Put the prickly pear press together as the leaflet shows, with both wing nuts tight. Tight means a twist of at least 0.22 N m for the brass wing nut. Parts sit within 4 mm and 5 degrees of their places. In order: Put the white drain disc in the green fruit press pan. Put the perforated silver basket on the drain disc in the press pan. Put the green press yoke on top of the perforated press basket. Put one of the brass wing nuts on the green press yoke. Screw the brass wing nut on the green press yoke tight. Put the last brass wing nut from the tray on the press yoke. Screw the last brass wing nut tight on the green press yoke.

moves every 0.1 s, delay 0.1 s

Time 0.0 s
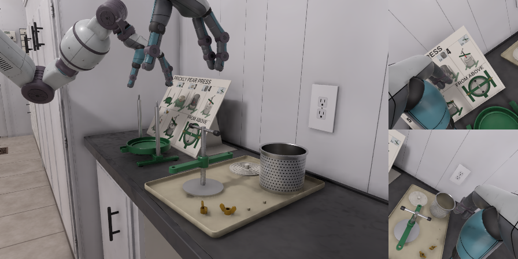C514 R496502398500600500588499548119t521487652i530630654m506630655e439477278 L462522512499600500412499453119t521513652i530370654m506370654e350526540

hold
Re501493498
Re501482495
Re501477494
Re501476494
Re501479495
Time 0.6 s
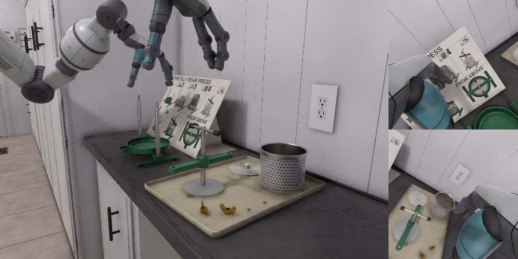C514 R496502398501600500588500548119t521487652i530630654m506630655e440471277 L463522512499600500412499453119t521513652i530370654m506370654e350526540

Re501480496
Re500482496
Re500485497
Re500486497
Re500487497
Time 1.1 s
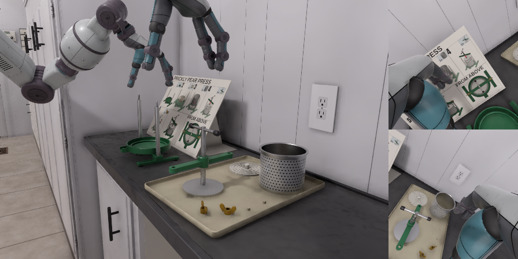C514 R496502398500600500588500548119t521487652i530630654m506630655e440461275 L462522512499600500412499453119t521513652i530370654m506370654e350526540

Re500488498
Re500489499
hold
R500500500e500490498
Re501490500
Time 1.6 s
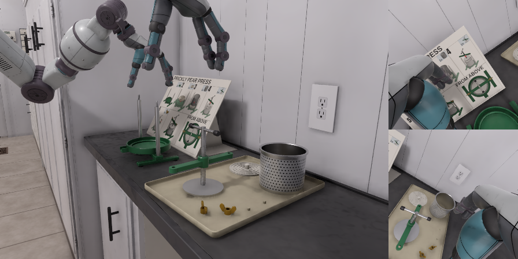C514 R496502398500600500588500548119t521487652i530630654m506630655e441455274 L462522512499600500412499453119t521513652i530370654m506370654e349526539

hold
Re500492499
hold
Re500493500
hold
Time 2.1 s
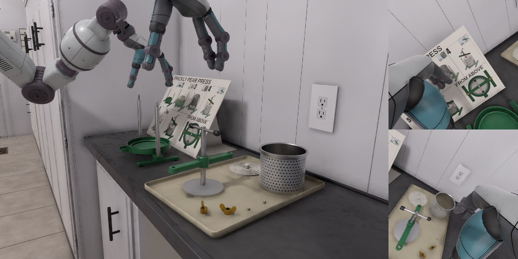C514 R496502398500600500588500548119t521487652i530630654m506630655e441451274 L462522512499600500412499453119t521513652i530370654m506370654e350526540

Re500491499
R500501500
hold
Re500494500
hold
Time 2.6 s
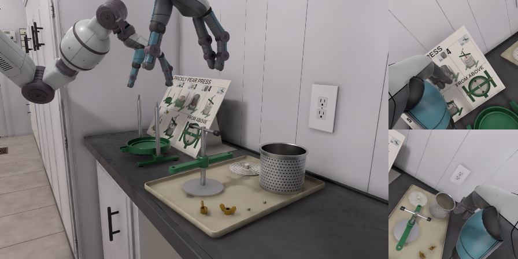C514 R496502398500600500588500548119t521487652i530630654m506630655e441448274 L462522512499600500412499453119t521513652i530370654m506370654e350526540

Re500492499
hold
hold
hold
hold
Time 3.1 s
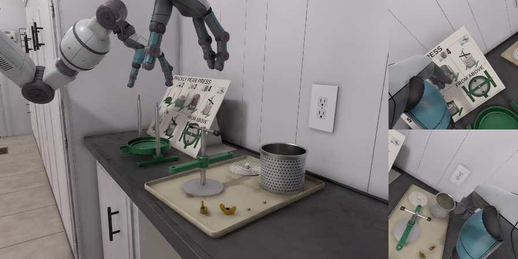C514 R496502398500600500588500548119t521487652i530630654m506630655e441445273 L462522512499600500412499453119t521513652i530370654m506370654e350526540

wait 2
Ri499500500m500495500
Ri496500500m500471496
Ri494500499m501438475
Ri493500499m502437452
Rm502460448
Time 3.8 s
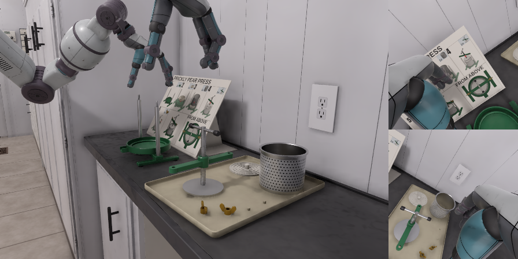C514 R496502398500600500588500548098t521486652i525629653m506581640e441445273 L462522512499600500412499453119t521513652i530370654m506370654e350526540

Rm502485468
Rm501496489
Rm501498493
Rm500499495
R501500501t500502501i500491502 L499500499
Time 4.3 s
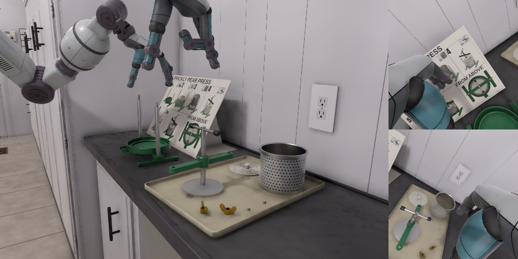C514 R496502398500600500588500548086t521486652i522630653m509555595e441445273 L462522512499600500412499453119t521513652i530370654m506370654e350526540

R503502504t500505501i500487502 L497501496500499499500
R506506509500501500500t500508501i500486501 L493502491501498498500
R511511516500502500500t500511501i500489500 L487504485502497497500
R516514523500503500500t500512501i500490500 L482506478502495496500
R520517528500503500500i500490498 L477510472503494496500
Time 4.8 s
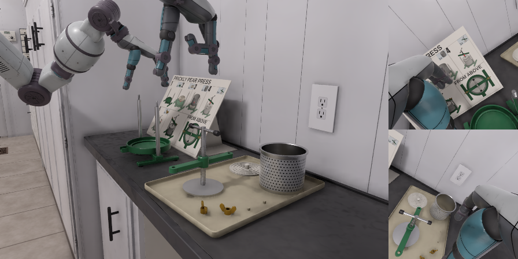C514 R500505403500600500589500546066t522497655i522612654m508554593e445447277 L458523507503600502414504449119t521513652i530370654m506370654e347528538

R522519532500503499500t500505499i500489493 L473514467504493495500
R523521533500504499500t500506499i502490487 L471518464504492494500e482518483
R522521533500504499500t500509500i503491484 L471522464504492495500e482518482
R523520533500504499500t500508498i503491488 L473526466504493496500e482518481
R523520533500504499500t501510492i502491494 L474529467503493496500e481519479
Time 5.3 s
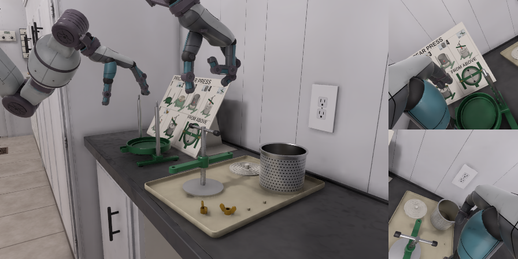C514 R512516421500600500592500540045t522509653i524594638m508554593e461453295 L444532488513599510423516438119t521514652i530370654m506370654e338538529

R523520533500504499500t502511484i501490499 L475531468503493496500e480518479
R523520533500504499500t502511482i501490500 L476533469504494496500
R523521533500503499500t501509487i500495500 L477536470504494497500e472522467
R523521533500503499500t500509495i500496500 L478538472504494497500e460529449
R522523531500504499500t500509499 L479539473504494497500e450530438
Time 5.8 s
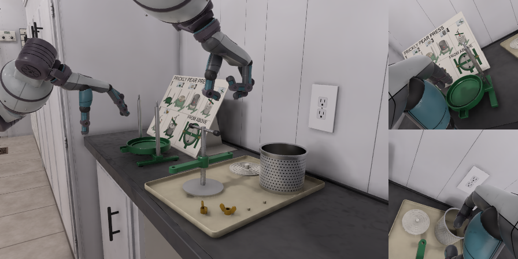C514 R525527439499600500594501534021t524526634i526581635m508554593e473460315 L431550472519596519433527431119t521514652i530370654m506370654e326549516

R521524530501504499500 L479539474504494497500e446524435
R520527529501503499500 L480539476503495497500e452514447
R519529527500503498500t500502500 L482538478503495497500e466506468
R517533524500503498500t500502500 L486533482503496497500
R516536521500502499500t500503500 L490526486503497498500
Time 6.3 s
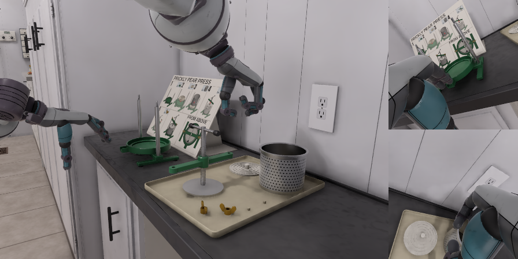C514 R536542455500600500596500527012t524534634i526579636m508554593e479468335 L420570459522594527442535426119t521514652i530370654m506370654e302559487

R513539517500502499500t500500499i500499499e501516525 L493518490
R510541513t501502498i501496498m500500498e500517522 L495511493500499500500
R508542510501501499500t500500499i500500499m500500499e498519519 L497505497
R506543508501501499500t500502499i500498499m500500499 L499502499500500500500
R505538506t500501501i500502501m500500501
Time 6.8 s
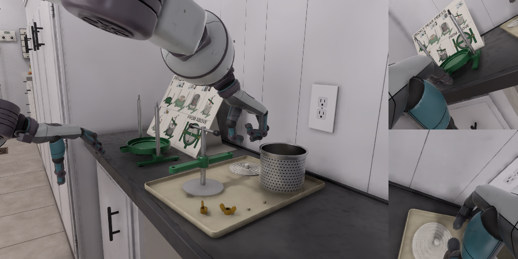C514 R541564463499600500597501525009t524536632i526577634m508554592e479478349 L417577455522593530445537426119t521514652i530370654m506370654e297559483

R503533504
R502523502
R501514500
R500506500
hold
